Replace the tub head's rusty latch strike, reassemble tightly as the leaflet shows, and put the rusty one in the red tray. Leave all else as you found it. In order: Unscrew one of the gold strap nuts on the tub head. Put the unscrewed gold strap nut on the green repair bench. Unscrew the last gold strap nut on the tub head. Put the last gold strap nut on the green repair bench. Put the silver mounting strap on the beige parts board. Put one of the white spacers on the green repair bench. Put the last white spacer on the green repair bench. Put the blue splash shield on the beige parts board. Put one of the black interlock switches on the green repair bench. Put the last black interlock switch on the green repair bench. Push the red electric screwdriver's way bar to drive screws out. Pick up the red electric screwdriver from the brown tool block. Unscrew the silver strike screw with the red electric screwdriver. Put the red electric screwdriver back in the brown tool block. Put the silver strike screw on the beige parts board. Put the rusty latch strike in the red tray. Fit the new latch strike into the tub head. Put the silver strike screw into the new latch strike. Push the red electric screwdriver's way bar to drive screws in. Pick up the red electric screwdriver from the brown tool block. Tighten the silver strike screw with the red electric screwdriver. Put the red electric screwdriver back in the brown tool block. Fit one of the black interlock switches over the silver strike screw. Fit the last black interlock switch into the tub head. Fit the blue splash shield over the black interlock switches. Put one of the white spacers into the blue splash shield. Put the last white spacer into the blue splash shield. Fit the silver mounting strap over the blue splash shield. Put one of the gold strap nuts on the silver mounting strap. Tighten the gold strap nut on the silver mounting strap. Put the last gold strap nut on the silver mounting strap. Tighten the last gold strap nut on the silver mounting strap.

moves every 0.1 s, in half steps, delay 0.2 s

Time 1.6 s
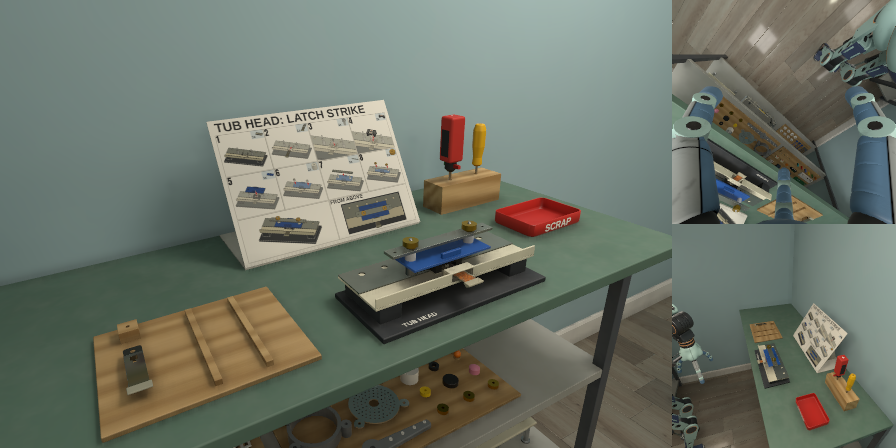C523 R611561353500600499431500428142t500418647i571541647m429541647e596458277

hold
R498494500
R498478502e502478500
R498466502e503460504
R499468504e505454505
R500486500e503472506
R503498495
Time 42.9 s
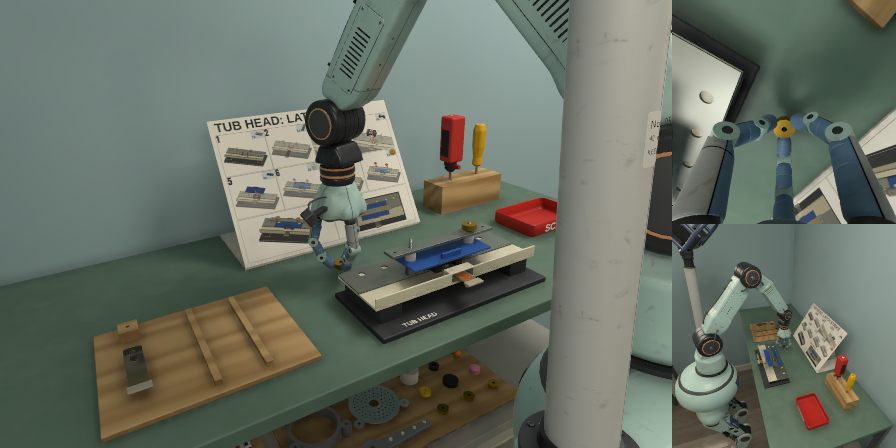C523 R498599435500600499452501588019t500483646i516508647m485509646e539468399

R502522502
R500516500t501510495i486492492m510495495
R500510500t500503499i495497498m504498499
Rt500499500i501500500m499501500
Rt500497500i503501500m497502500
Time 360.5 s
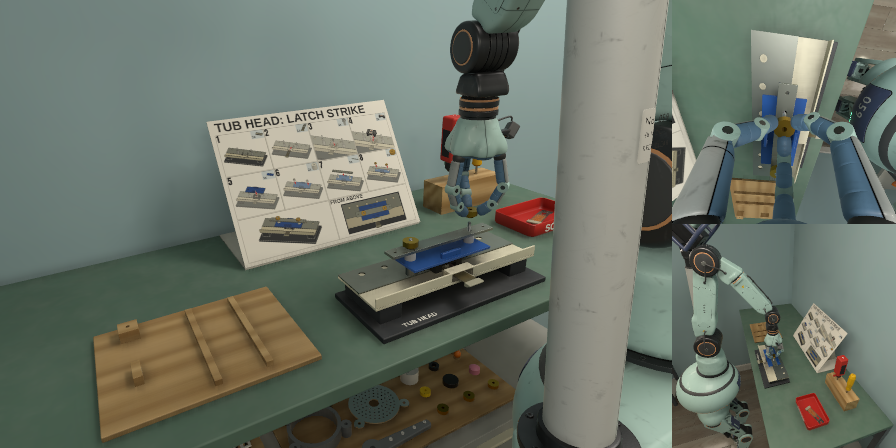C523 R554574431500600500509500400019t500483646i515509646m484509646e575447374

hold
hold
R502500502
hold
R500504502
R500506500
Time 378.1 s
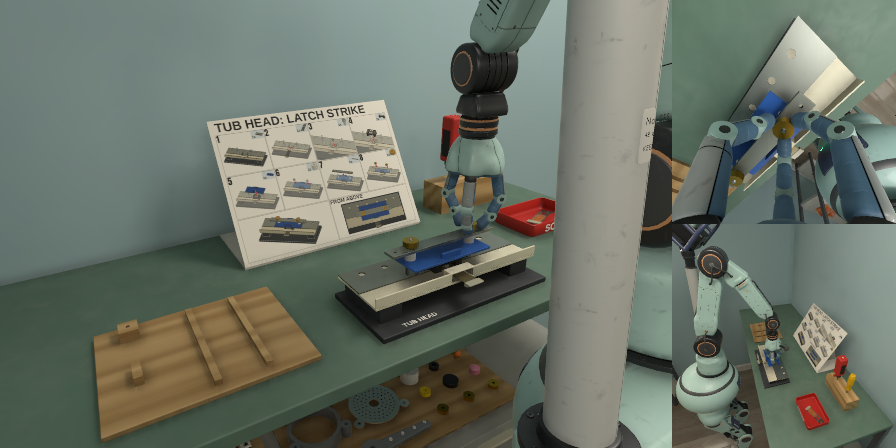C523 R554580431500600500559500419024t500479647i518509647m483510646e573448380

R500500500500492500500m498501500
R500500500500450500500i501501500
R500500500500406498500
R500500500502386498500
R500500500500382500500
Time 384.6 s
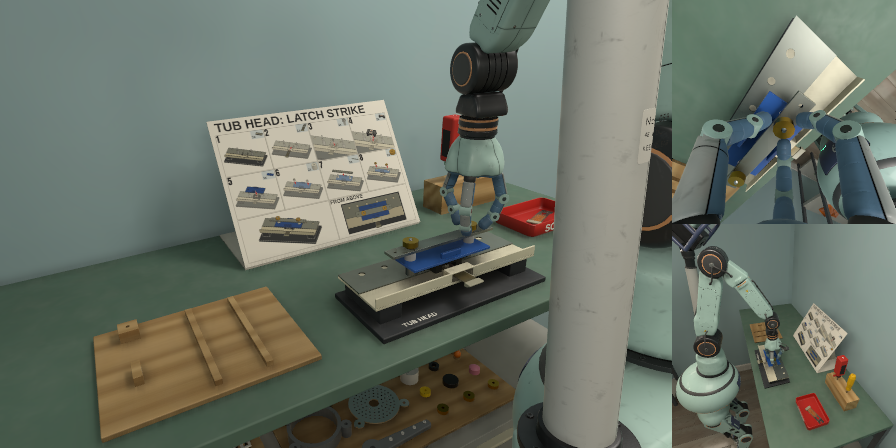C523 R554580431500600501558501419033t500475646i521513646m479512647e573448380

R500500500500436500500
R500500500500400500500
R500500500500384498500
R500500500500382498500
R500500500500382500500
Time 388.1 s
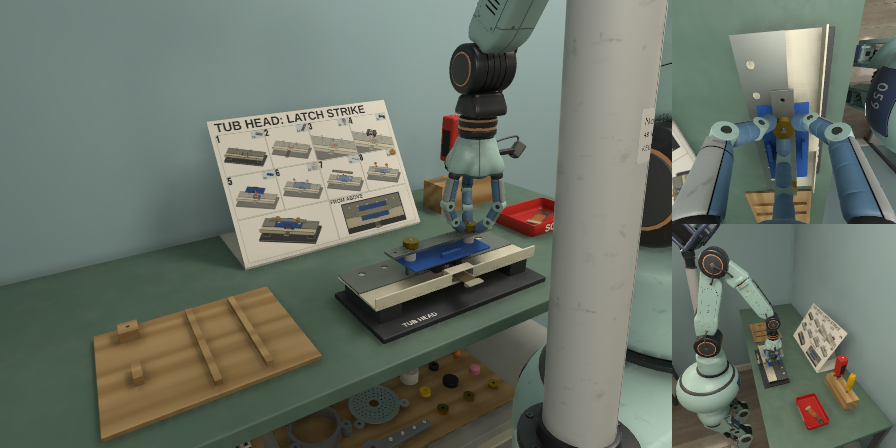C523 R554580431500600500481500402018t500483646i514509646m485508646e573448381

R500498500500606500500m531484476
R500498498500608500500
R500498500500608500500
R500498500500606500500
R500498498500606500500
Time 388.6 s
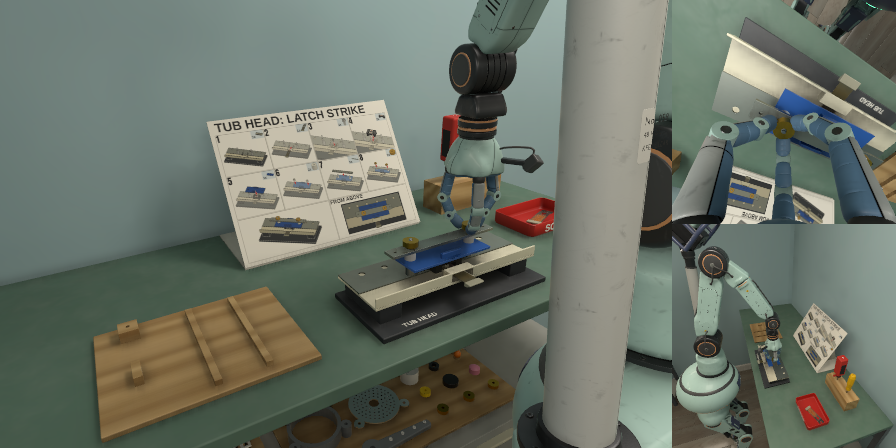C523 R554581431500600500407500463018t500483646i514509646m485507646e573448381

R500498498500606500500
R500498500500606500500m532485477
R500498500500606502500
R500498498500606502500
R500498498498598500500
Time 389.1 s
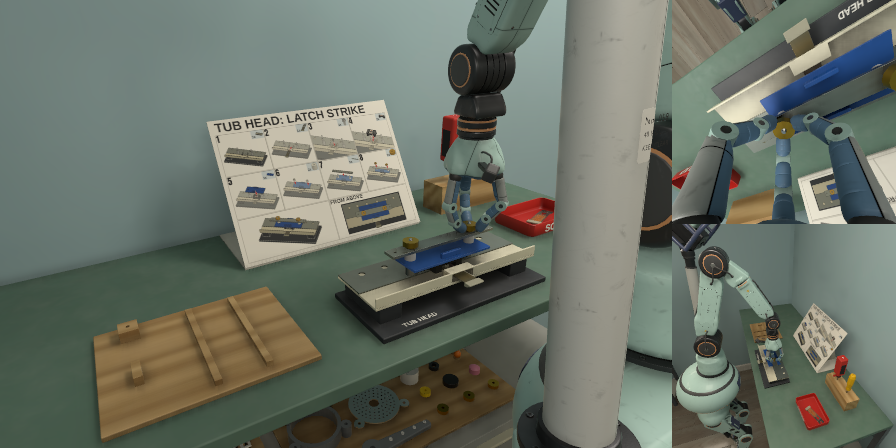C523 R554581431501600500419500558018t500483646i514509646m485508646e573448381

R498496500498576500500
R498496500500560500500
R500498500500552500500
R498498500500552500500
R498496500500552500500
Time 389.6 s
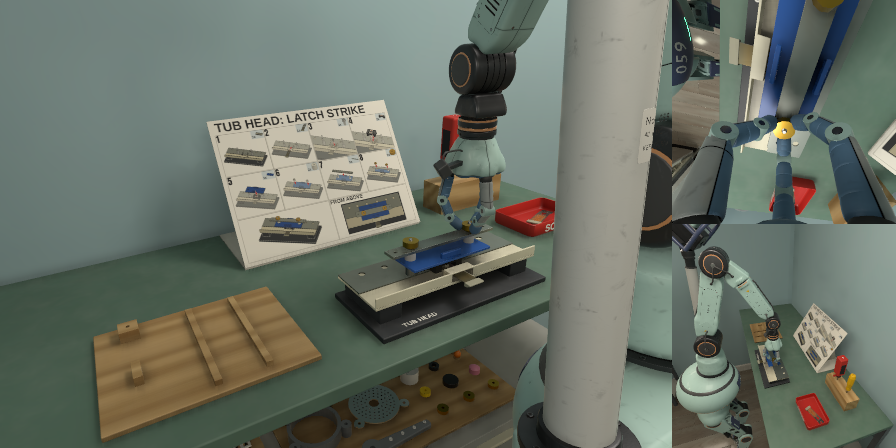C523 R554581431500600500481501598018t500483645i515509646m486508646e573449381

R498496500500552500500
R498498500500552500500
R498498500500552502500
R498496500500552502500
R498496500500552500500
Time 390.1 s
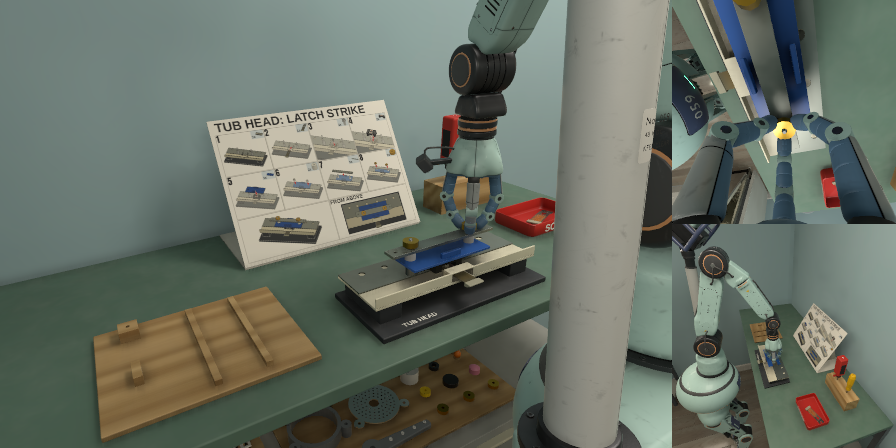C523 R554581431500600499530500596018t500483645i515508646m486509646e573449381

R498498500500552500500
R498496500500552500500
R500496502500552500500
R500498502500552500500
R498496502500550500500t500524486i465484473m529482477
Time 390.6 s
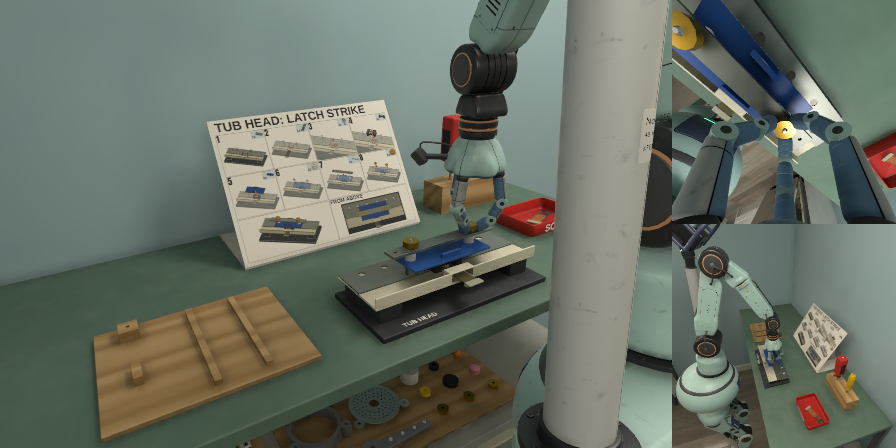C523 R554581431500600500571500570018t500483645i516507646m487510646e573448381

R500496502500552500500
R500496500500552500500i465488474m527477476
R500496500500550502500i464491475m525476477
R502496500500552502500t501521488i465493476m523474478
R502496498500552500500i464494476m522473478
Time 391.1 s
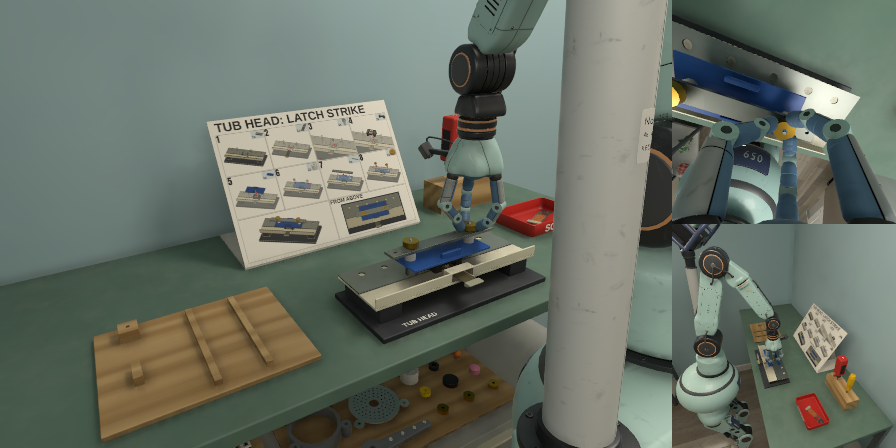C523 R554581431499600499597501524017t500484645i517502645m490515645e573449381

R500496498500552498500t501522487i463494474m523472476
R500496498500550500500t501522487i462495474m523471476
R502496498500552500500t501522487m523470476
R502496498500552500500t501522487i462496474m522470476
R500496498500552500500
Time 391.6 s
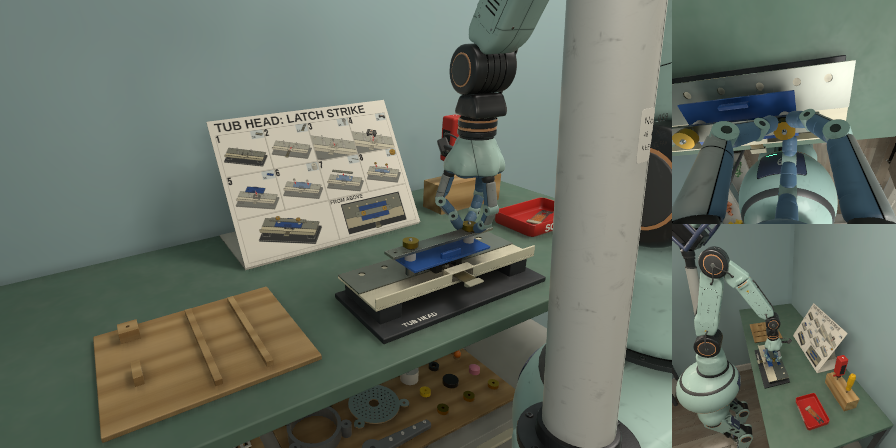C523 R554581431499600500598501480017t500484645i516502645m490514645e573449381

R500496498500552500500t501522487i461497474m522469476
R500496498500554500500
R500496498500548500500t501522487i461499474m521468475
R500496498500534500500t501522487i460499474m521467475
R500496498500524500500t501522487i460500474m521466475
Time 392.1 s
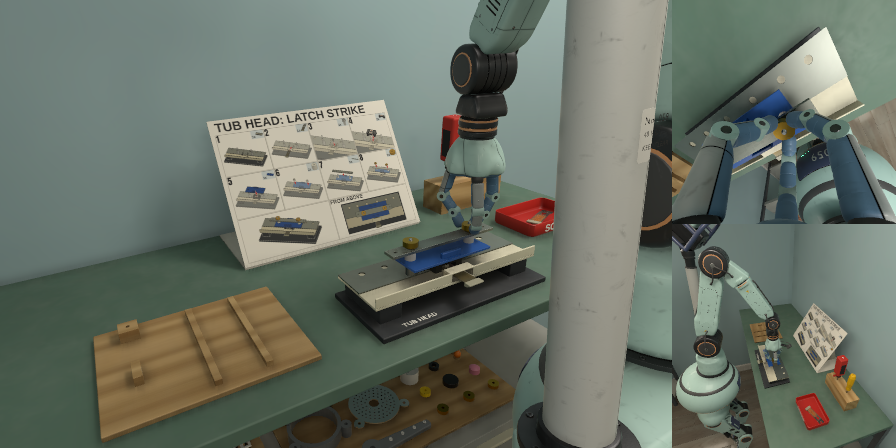C523 R554581431499600500577500437017t500484645i516502645m489514645e573448381

R500500500500498500500t502522487i460500474
Rt502522487i460501474m521465474
Rt502522487m521465474
Rt502522487i461501474
Rt502522487i461501474m522465473
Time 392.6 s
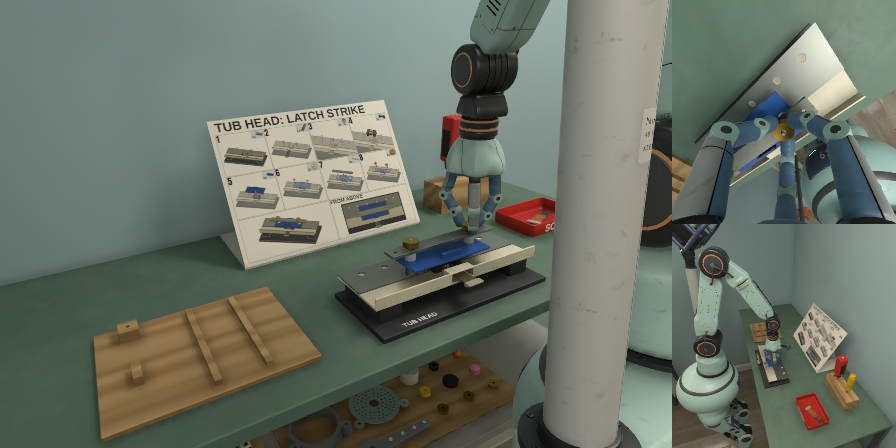C523 R554581431499600500572501431017t500484645i515504645m487513646e573449381

R500500500500500500500t502522487
Rt502522488i461501475m522464473
Rt502522488
Rt502522488
Rt502521488i463500476m523465473
Rt501511495i480497490m516482489
Rt500500499i501500500m501500500
Rt500498500i502502500m498501500
Rt500496500i503503500m495501500
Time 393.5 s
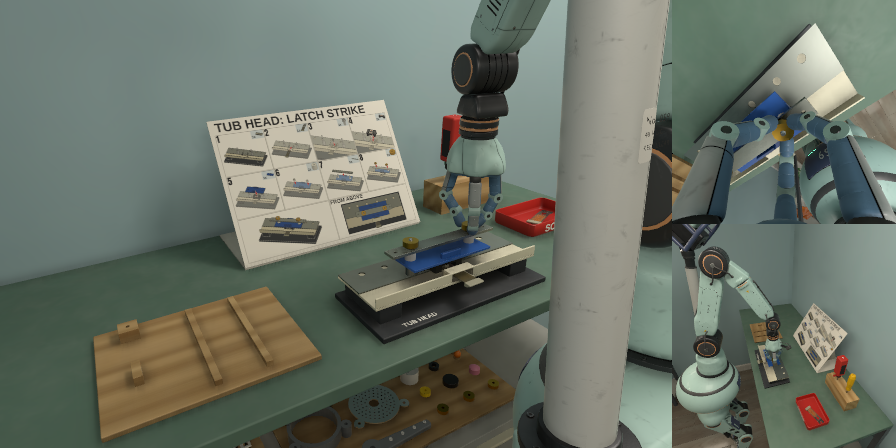C523 R554581431499600500573500432018t500483645i514504645m486513646e573449381

Rt500493500i505507500m492500500
Rt500492501i506508500m492500500
Rt500496501i505507501m492499501
Rt500498501i502503501m496499501
Rm499499501
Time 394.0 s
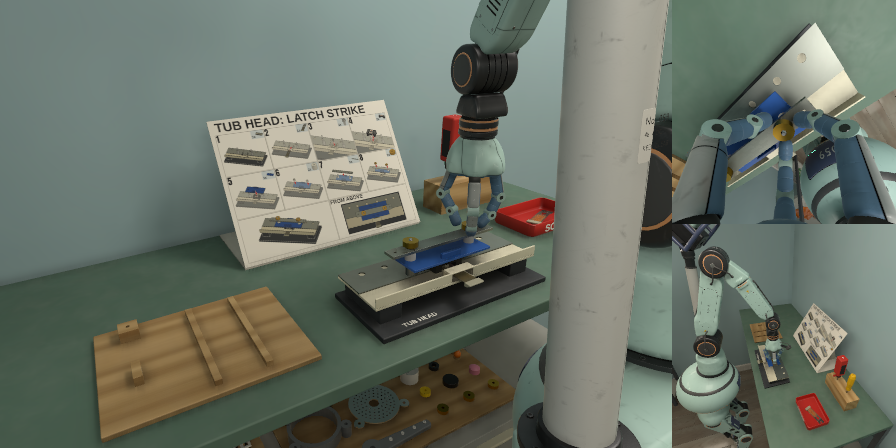C523 R554581431499600500573501431034t500475646i521511646m479514646e573449381

Rm501500500
Ri501501501
hold
Ri501502501m501500500
R498488498
R498468498t500499500i503503501m499500500
R505450497t500487500i512507500m489506500
R515438497t500483500i515508500m486508500
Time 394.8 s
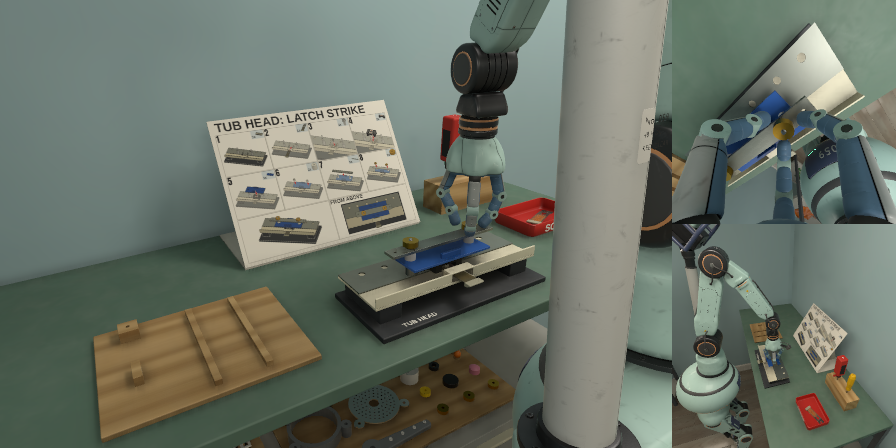C523 R554580431499600500573500431036t500474646i522513647m477513647e573448380

R527422497i512506499
R539408498
R544404497
R542408496
R535424497
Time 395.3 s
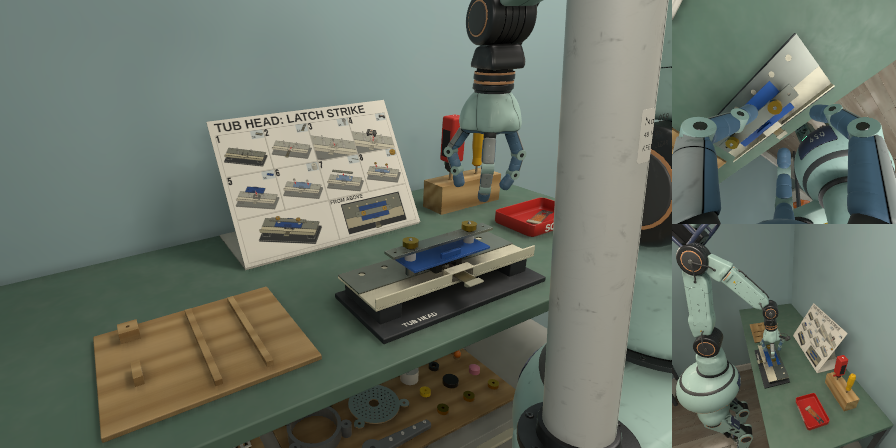C523 R559561431499600501572501431068t500458646i536521647m464521647e579445363

R525444499
R514468501
hold
R502498500
R500500500
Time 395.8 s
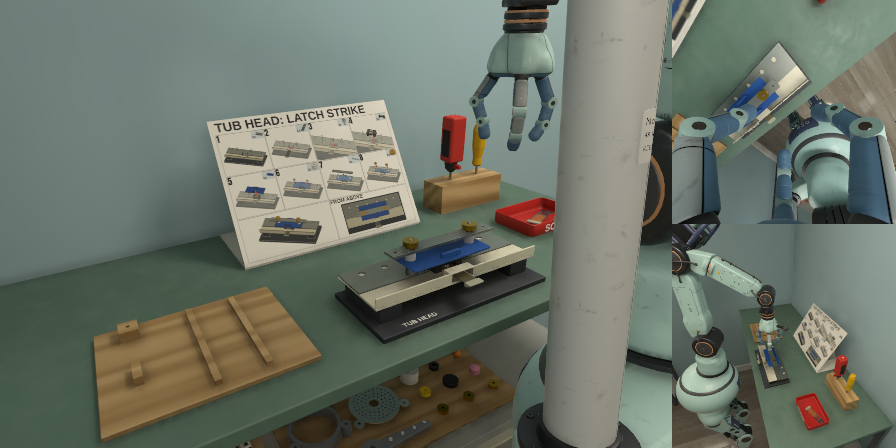C523 R567543430499600500572501431069t500457646i537521646m463521647e581445350

hold
hold
hold
hold
hold
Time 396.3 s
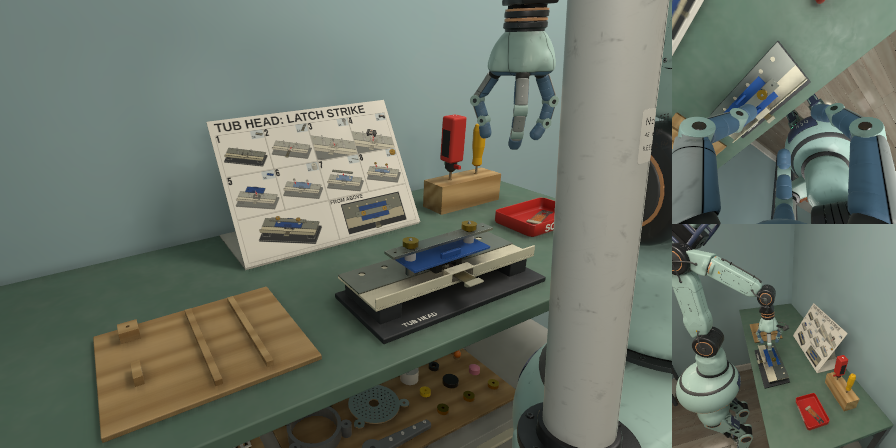C523 R568542430499600500572500431069t500457646i537521646m463521647e581445350

hold
hold
hold
hold
hold
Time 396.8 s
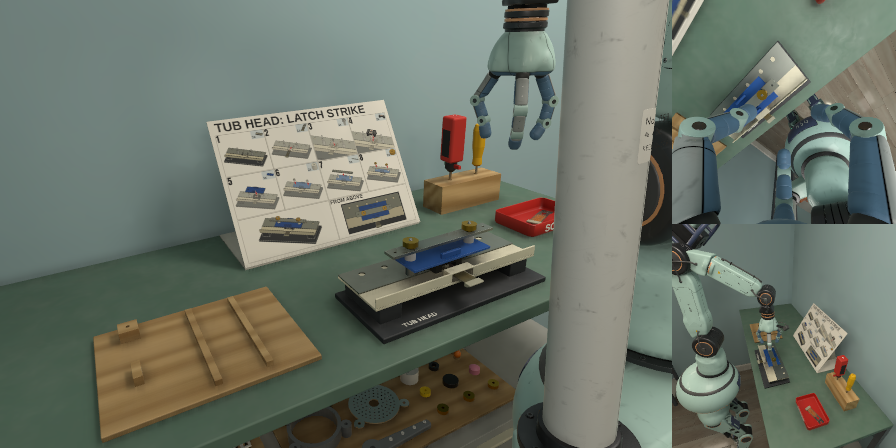C523 R568542430499600500572500431069t500457646i537521646m463521647e581445351

done
